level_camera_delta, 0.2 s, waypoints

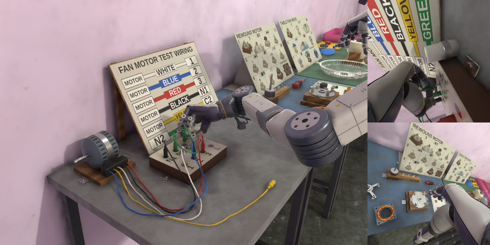R 596 253 1134, 0 100 0, -30 0 95, 96, tips 15 -12 123, 21 106 124, 4 106 125, -13 107 122, -28 104 102. L -5 463 856, -61 48 -63, 73 4 -68, 1, tips 18 -34 106, 19 -56 108, 7 -44 68, -10 -42 60, -21 -40 54. Camera 1326, 0 43 90, 100 0 0

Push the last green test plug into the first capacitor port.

R500500500 L500503500500500500499t501497498i501503499m500500500r500500500l500500500
